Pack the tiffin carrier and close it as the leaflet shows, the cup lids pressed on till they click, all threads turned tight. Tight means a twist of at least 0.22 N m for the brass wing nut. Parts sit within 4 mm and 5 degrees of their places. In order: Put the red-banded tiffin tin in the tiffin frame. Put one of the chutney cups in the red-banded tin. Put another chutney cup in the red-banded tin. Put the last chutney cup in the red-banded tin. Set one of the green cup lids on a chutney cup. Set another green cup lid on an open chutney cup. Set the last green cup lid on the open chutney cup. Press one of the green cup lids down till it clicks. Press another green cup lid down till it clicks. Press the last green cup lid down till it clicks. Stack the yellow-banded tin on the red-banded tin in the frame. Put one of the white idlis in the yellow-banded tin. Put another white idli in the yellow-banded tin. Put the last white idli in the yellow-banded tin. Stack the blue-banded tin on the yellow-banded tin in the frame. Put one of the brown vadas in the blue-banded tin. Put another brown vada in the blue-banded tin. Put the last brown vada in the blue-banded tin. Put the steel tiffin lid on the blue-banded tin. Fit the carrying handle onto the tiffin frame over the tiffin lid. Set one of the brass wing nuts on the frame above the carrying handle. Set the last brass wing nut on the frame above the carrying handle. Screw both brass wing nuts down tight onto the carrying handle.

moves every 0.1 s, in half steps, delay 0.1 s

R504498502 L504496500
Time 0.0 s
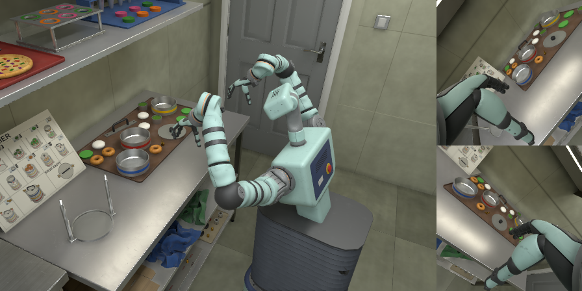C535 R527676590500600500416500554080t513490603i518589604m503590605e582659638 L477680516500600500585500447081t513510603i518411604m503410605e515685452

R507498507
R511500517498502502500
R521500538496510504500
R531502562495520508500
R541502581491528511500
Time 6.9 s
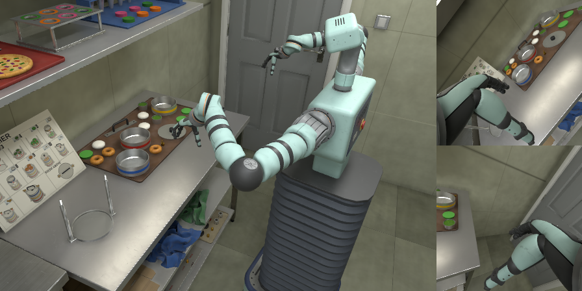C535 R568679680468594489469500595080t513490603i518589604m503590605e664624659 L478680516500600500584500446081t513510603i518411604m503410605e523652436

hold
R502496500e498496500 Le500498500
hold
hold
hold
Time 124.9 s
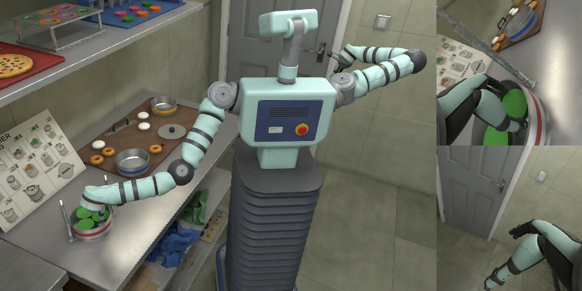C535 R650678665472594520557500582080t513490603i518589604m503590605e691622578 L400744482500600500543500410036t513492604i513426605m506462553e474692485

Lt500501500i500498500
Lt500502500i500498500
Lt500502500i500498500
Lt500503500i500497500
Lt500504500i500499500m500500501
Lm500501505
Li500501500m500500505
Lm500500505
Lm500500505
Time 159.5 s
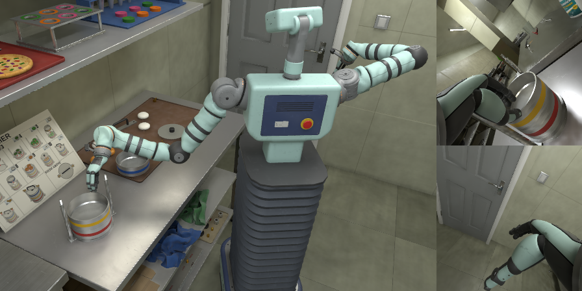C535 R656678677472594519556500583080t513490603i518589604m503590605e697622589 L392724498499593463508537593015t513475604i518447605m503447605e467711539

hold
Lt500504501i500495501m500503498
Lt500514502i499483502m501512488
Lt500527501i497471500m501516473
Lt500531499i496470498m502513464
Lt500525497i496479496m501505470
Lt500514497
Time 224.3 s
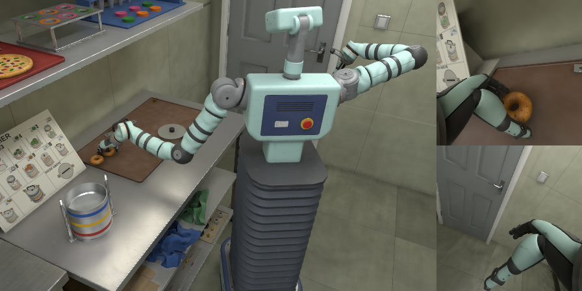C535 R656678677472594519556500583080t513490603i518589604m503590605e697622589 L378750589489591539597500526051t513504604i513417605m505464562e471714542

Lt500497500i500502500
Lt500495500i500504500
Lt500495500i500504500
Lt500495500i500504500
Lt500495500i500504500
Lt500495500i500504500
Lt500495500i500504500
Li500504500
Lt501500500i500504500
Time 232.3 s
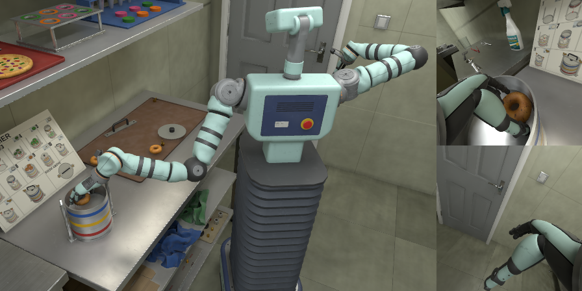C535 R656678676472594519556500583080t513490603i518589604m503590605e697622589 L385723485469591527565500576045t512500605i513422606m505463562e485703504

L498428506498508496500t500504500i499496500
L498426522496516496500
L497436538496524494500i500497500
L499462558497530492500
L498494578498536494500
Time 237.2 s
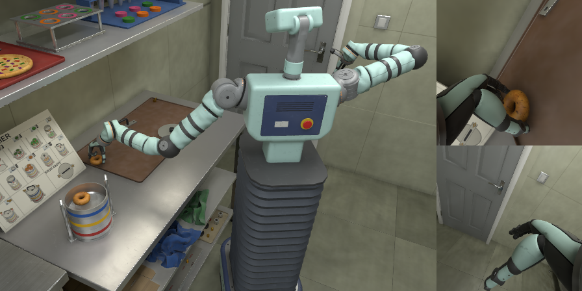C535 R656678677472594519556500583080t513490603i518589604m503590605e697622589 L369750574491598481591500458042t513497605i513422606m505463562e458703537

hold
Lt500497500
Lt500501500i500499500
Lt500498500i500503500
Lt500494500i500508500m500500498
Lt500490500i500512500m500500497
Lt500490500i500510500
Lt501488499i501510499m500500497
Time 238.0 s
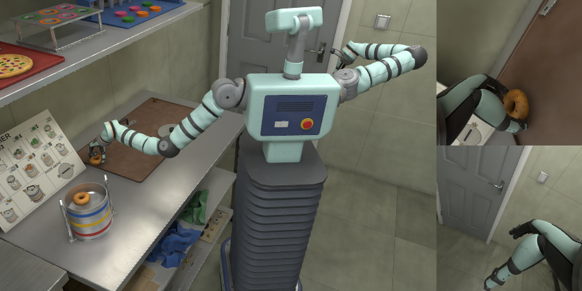C535 R656678677472594519556500583080t513490603i518589604m503590605e697622589 L369750574491598481591500458036t513494605i513427606m505463561e458703537

hold
Li501510499m500500497
Lt500490499
L502494498
L502484498m500500498
L502472498
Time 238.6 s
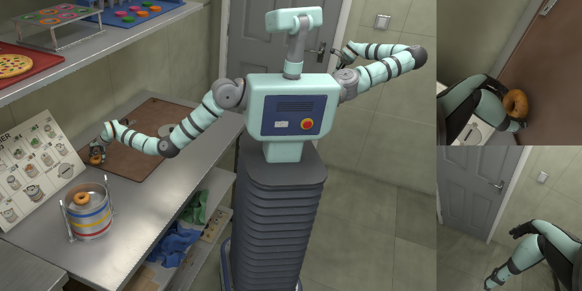C535 R656678677472594519556500583080t513490603i518589604m503590605e697622589 L369750574491598481591500458034t513492604i513428605m505463556e458703537

L502448498
L501426492500498500500i500510500m500500498
L504414476500496500500
L509410457500494500500
L515420435500492500500
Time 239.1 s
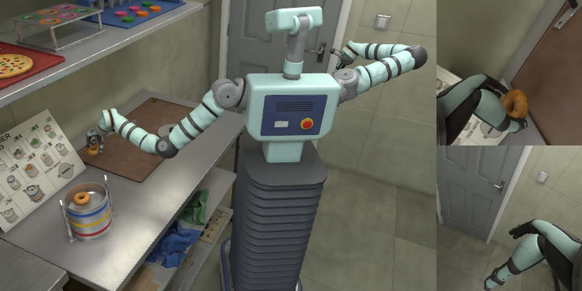C535 R656678677472594519556500583080t513490603i518589604m503590605e697622589 L370732570491598481592501460034t513492604i513428605m505463553e457700533

L517436416500492498500
L517450406500492498500
L516458402498490500500
L518464400498488500500
L518466400500490500500e528492452
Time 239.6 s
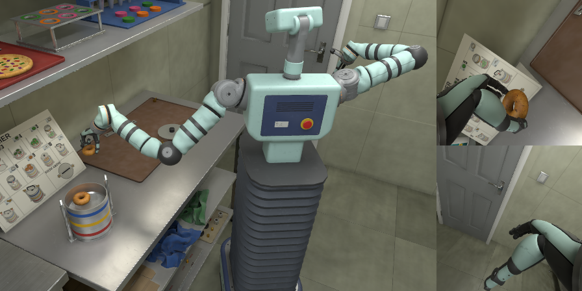C535 R656678677472594519556500583080t513490603i518589604m503590605e697622589 L375718546493598480595500468034t513492604i513428605m505463553e461697518

L520468400500492500500
L520466400498492498500
L520466402498492498500
L520468400500494500500
L518472400500496500500
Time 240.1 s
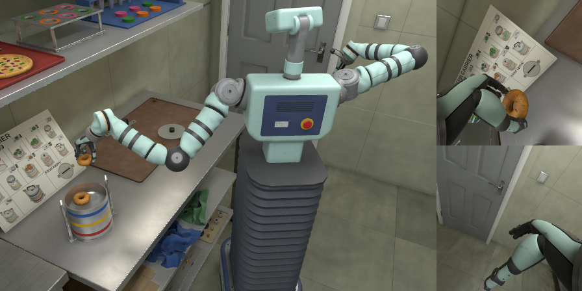C535 R656678677472594519556500583080t513490603i518589604m503590605e697622589 L380709519495598480597500475034t513492604i513428605m505463553e469692504

L518474400498496500500e525482466
L518478400498494500500e524484472
L518484400e522482472
L518494398500496500500e522484474
L518504400500496500500e520488480
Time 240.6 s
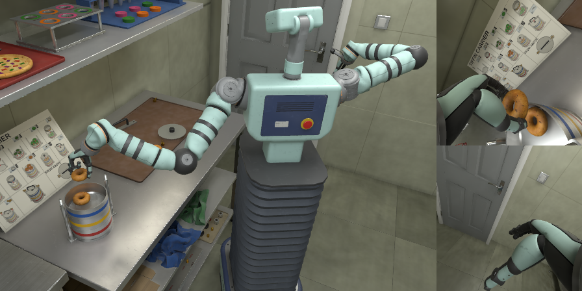C535 R656678676472594519556500583080t513490603i518589604m503590605e697622589 L385704490496598480598500479034t513492604i513428605m505463553e476687494

L517518416498496500500
L517530434
L513526457
L506516477
L503506492
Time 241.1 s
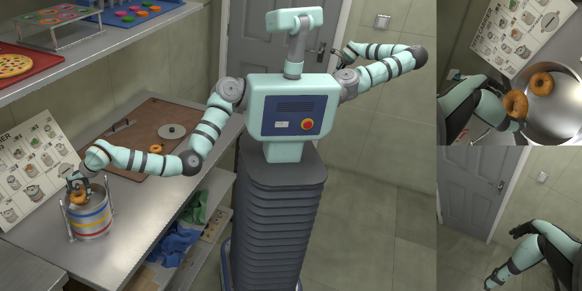C535 R656678676472594519556500583080t513490603i518589604m503590605e697622589 L390710471496598480598500481034t513492604i513428605m505463553e481686491

hold
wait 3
L500496504
L498496504
hold
hold
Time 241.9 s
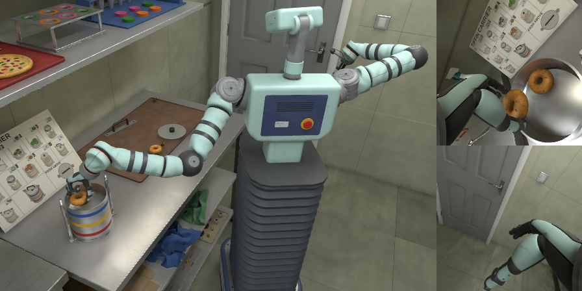C535 R656678676472594519556500583080t513490603i518589604m503590605e697622589 L390711470496598479598500481034t513492604i513428605m505463553e481686491

hold
L500506502
L500520504
L502536504
L502546504
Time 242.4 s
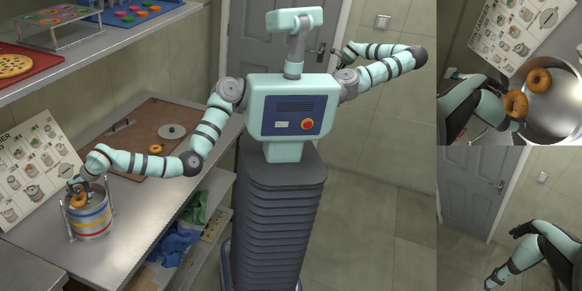C535 R656678676472594519556500583080t513490603i518589604m503590605e697622589 L390714471496598479598500481034t513492604i513428605m505463553e481687492

L500544502
L500536502t499490500i501510500m500499499
L500524502
L500514502t499493500i501508500e499512510
Lt500497500i500503500m500501500
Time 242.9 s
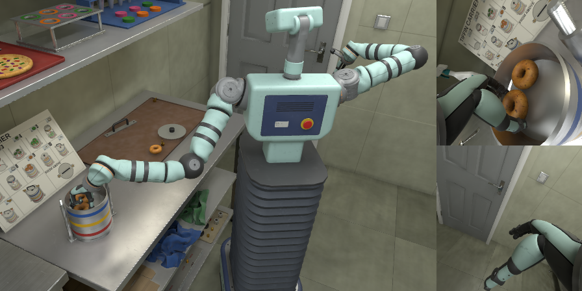C535 R656678676472594519556500583080t513490603i518589604m503590605e697622589 L390725471496598479598500481034t512492605i513428605m505462552e482691494

Lt501500500i499499500m500501501
Lt502501500i500498500
Lt501502500i500498500
Lt501502500i500498500
Lt500506500i500495500m500500501
Lm500500505
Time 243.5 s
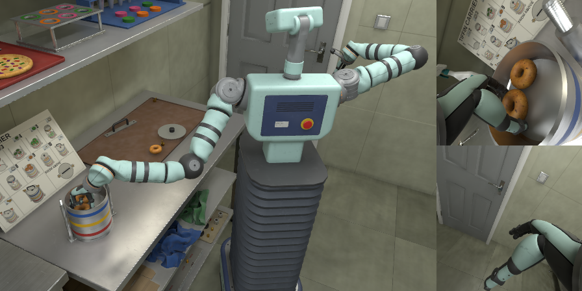C535 R656678676472594519556500583080t513490603i518589604m503590605e697622589 L390725471496598479598500481038t513495605i512425605m505463553e482693495

Li500498500
Lm500500505
Lm500500505
hold
Lm500500503
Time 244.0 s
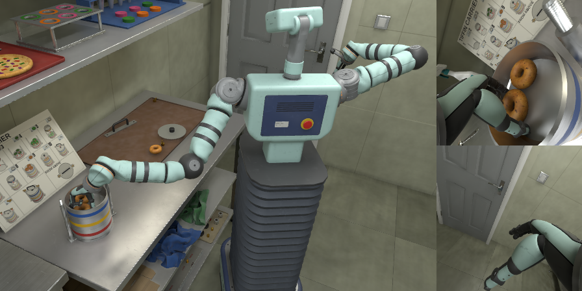C535 R656678676472594519556500583080t513490603i518589604m503590605e697622589 L390725471496598479598500481045t513500605i512422605m505463560e482693495

hold
hold
L500486502
L500470502
L502448506
L507430513t500503500i500496500
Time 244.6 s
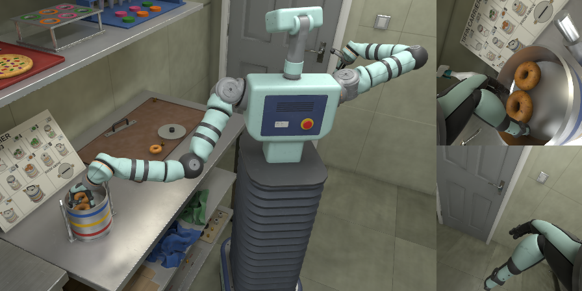C535 R656678676472594519556500583080t513490603i518589604m503590605e697622589 L390721471496598479598500481045t513500605i512422605m505463562e482691494

L521424534t500504500
L533430560502502500500
L542450577502504500500e531508491
L549470588500506498500e534516497
L552488596502506496500e532520501
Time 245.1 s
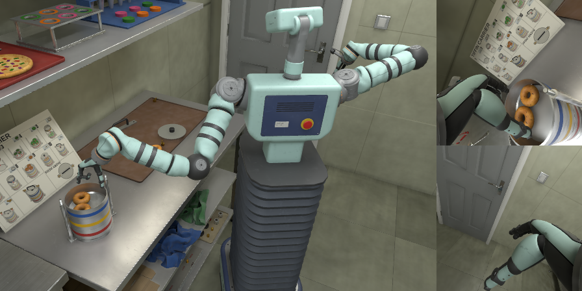C535 R656678676472594519556500583080t513490603i518589604m503590605e697622589 L398704485495598479598500479051t513504605i512418605m505463562e487689490

L548500600502508496500e527520506
L540512601502510496500e517520509
L534520602504510494500e509520513
L530524604504510494500e499522518
L524526604502510494500e492524523
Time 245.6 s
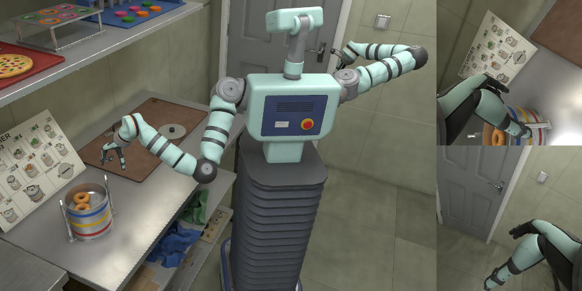C535 R656678676472594519556500583080t513490603i518589604m503590605e697622589 L409707513497598480596497472051t513504605i512418605m505463562e494695492

L522530605502510494500e486528529
L520530605504510496500e485528533
L518530603502508498500e483532537
L520528603502506500500e483534543
L522528603502506502500e486536549
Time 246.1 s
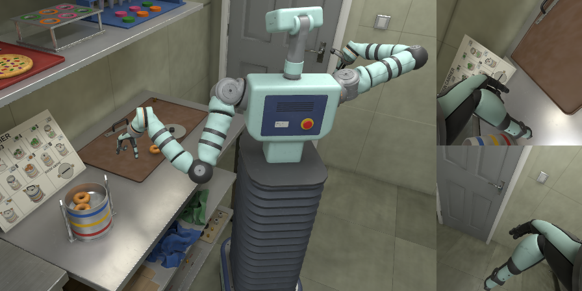C535 R656678676472594519556500583080t513490603i518589604m503590605e697622589 L415716541498598481593495464051t513504605i512418605m505463562e490703501

L522528601500504502500e488536555
L522526601500502504500e489536561
L524524602500504504500e491536565
L526526600500504504500
L528528598
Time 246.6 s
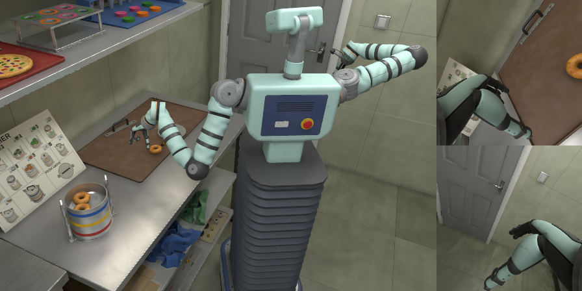C535 R656678677472594519556500583080t513490603i518589604m503590605e697622589 L422724570494598481592498461051t513504605i512418605m505463562e487713517

L530532598502502502500
L531536592502504502500
L532540576500504502500
L531542558
L523532536502502500500e507504509
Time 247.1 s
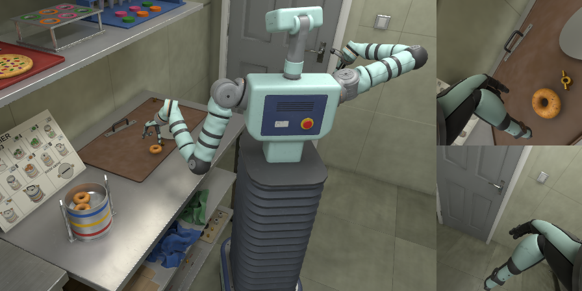C535 R656678677472594519556500583080t513490603i518589604m503590605e697622589 L430735595491598480591500459051t513504605i512418605m505463562e488720534

L514520521502502500500
L507508507
L502500500
hold
hold
hold
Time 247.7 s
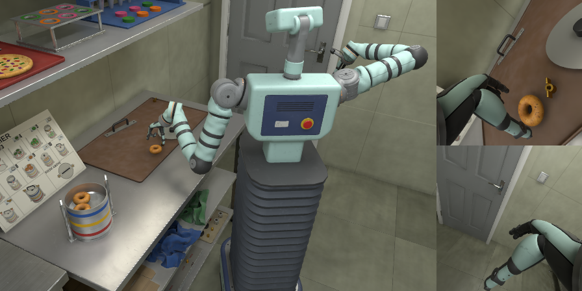C535 R656678677472594519556500583080t513490603i518589604m503590605e697622589 L433739599491598481591500458051t513504605i512418605m505463562e489721535

hold
L498498496
L498498494
hold
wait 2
L500512500
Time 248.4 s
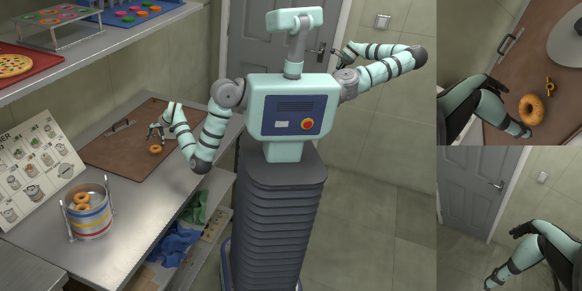C535 R656678677472594519556500583080t513490603i518589604m503590605e697622589 L433739598491598481591500458051t513504605i512418605m505463562e489721535

L500528500
L498538500
L498542498
L500534498
L500520498
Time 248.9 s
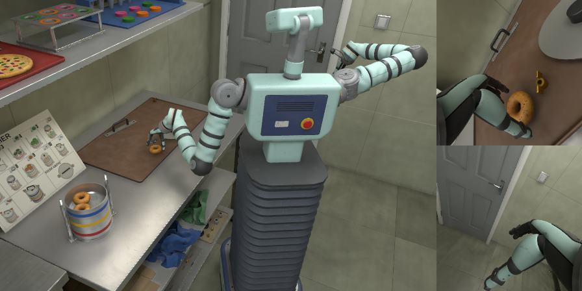C535 R656678677472594519556500583080t513490603i518589604m503590605e697622589 L433748599491598481591500458051t513504605i512418605m505463562e490720532

L500508500
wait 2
Lt500498500i500502500
Lt500495500i500505500
hold
Lt500496500i500504500
Lt500496500i500504500
Lt500496500i500504500
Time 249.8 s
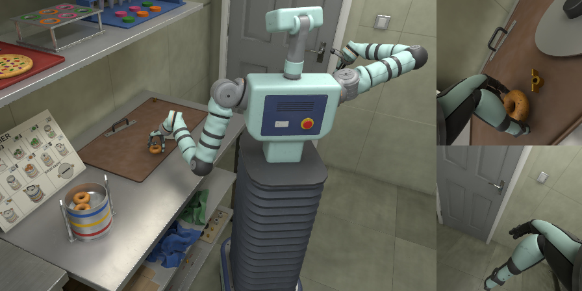C535 R656678677472594519556500583080t513490603i518589604m503590605e697622589 L433750599491598481591500458042t513498605i513424605m505463562e490720532

Lt500496500i500504500
Lt500497500i500504500
Lt500497500i500504500
L500498498t500499500i500501500
Lt500495500i500505500m500500499
Lt501491500i501509500m500500497
Lt501490500i501511500
Lt501489499i501512499m500500497
Lm500500497
Lt500489499
Lm500500497
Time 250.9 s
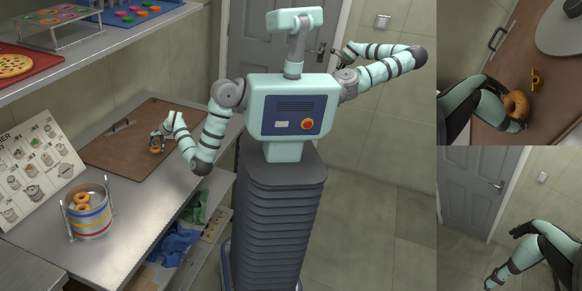C535 R656678677472594519556500583080t513490603i518589604m503590605e697622589 L433750599491598481591500458035t513494604i513430605m505463558e490720531

L500496498
L500486498
L498472498t500489500m500500498e494500504
L496450498500494500500e496504520
L491428493500486500500e501510540
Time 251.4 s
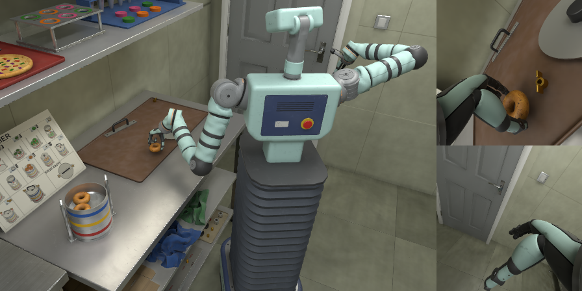C535 R656678677472594519556500583080t513490603i518589604m503590605e697622589 L433746598491598481591500459034t513493604i513430605m505463555e490720532

L474422476500476500500m500499498e500512552
L457424459498466500500e495508559
L447436440498460500500e488504553
L442452424500456500500e483500537
L441466414498452500500e480498528
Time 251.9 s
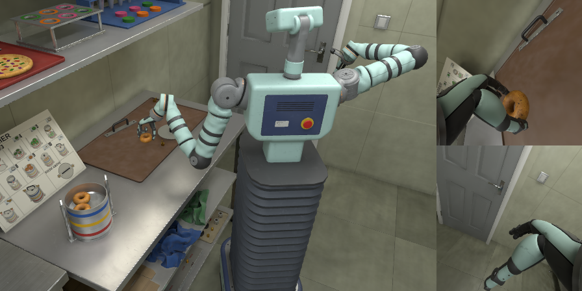C535 R656678677472594519556500583080t513490603i518589604m503590605e697622589 L423727588497598480599500486035t513493605i513430605m505462553e489722545

L444472408498450500500
L448478406498448500500
L450478404498446502500
L452478404498444502500e461484511
L452476404498442500500e453478510
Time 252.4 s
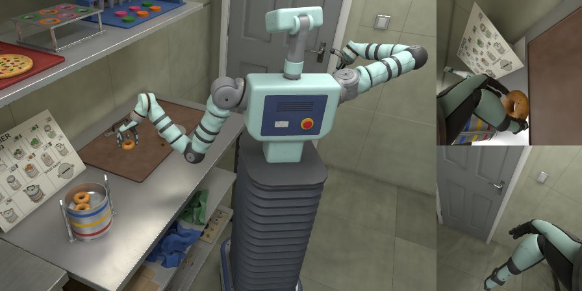C535 R656678677472594519556500583080t513490603i518589604m503590605e697622589 L409720563508598481594499535035t513493605i513430605m505462553e482720552

L452474402498442500500
L454474401498442502500
L458472401498440502500
L462470401498440500500
L466470400498442500500e438450483
